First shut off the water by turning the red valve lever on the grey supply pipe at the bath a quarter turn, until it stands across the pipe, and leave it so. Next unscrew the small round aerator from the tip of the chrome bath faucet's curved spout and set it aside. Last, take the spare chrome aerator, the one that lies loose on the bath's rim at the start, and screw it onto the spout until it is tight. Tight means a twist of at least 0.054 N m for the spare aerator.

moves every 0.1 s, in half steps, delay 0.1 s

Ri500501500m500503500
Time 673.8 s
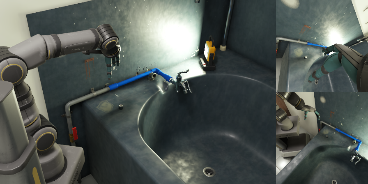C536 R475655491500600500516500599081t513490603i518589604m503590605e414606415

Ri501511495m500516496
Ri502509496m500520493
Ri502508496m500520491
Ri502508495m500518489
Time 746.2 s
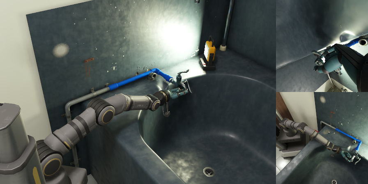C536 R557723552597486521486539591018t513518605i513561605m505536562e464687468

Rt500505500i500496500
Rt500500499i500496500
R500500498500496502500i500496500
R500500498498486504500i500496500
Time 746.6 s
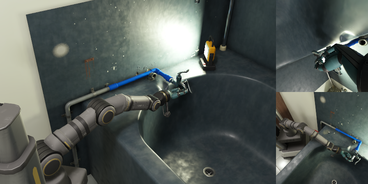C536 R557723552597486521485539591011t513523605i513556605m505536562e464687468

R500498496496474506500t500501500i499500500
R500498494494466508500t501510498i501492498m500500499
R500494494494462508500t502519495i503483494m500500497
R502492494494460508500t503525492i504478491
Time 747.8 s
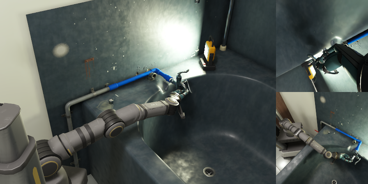C536 R557722551579499561444541572007t512526603i512555605m506536556e474693458

hold
Rt501510497i502487496
Rt500501500i500500501m500500501
Rt500499500i500501500
Rt500499500i500501500
Rt500498500i500501499
Rt500498500i500502500
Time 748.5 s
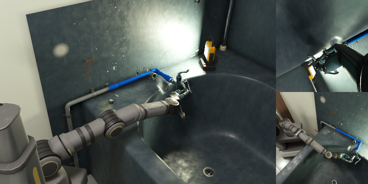C536 R557722551579499562444541572010t512524604i512557606m506536555e474693458

Rt500492501i500507500m500500502
Rt500490501m500500505
Rm500500505
Rt501497500m500500505
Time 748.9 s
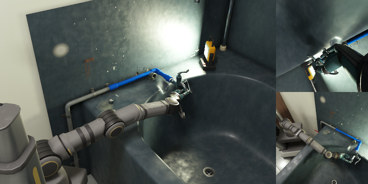C536 R557722552578499562444541572021t512516604i512563606m506536558e474693458

hold
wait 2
R498498498
R496498496
R492498494
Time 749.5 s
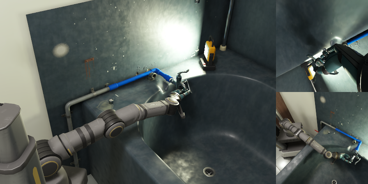C536 R557722552578499562444542572023t513515604i512564606m506536562e474693458

R488500491
R483500487
R483498487
R486498491
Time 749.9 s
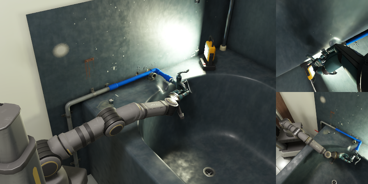C536 R555722550579499562444541572023t513515604i512564606m506536562e474688456

hold
hold
hold
R481494485500504498500t500498500i500502500
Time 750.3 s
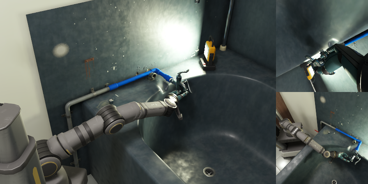C536 R554722549579499562444541572023t513515604i512564606m506536562e474685454

R460486468502508498500t500496500i500504500
R441464449502512496500
R433448438502514496500t500498500
R439444441500512496500
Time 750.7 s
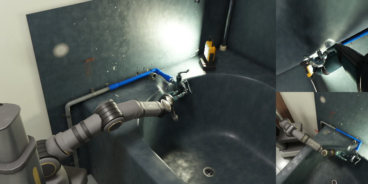C536 R548719544581497558448541575028t513511604i512567606m506536562e474676448

R453452449500510498500
R472470468
hold
hold
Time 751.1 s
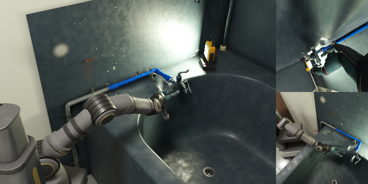C536 R541712536584496554452542577028t513511604i512568606m506536562e469662440

hold
hold
hold
hold
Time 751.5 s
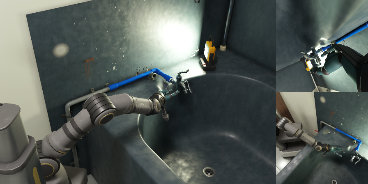C536 R541712536584496554452542578028t513511604i512568606m506536562e468661440

hold
hold
hold
hold
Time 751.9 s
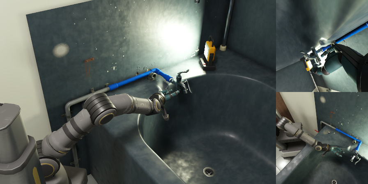C536 R541712536584496554452541578028t513511604i512568606m506536562e468661440

done
